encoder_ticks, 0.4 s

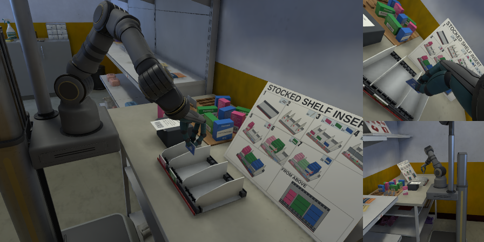R joints 24 32 -54 99 68 69 -104, 324 -367 150, 0 0 -100, 100 0 0, 0, tips 13 30 105, 18 42 105, 3 44 106. Torso joints 530. Base. Camera 45 -867 495, 40 81 -44, 90 -43 3
2324,2407,1429,3171,2827,2828,864,0,13,30,105,18,42,105,3,44,106,530,0,0,2048

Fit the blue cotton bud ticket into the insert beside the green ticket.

2524,2609,1512,3056,2943,2868,727,0,15,36,103,18,40,105,4,42,104,530,0,0,2048
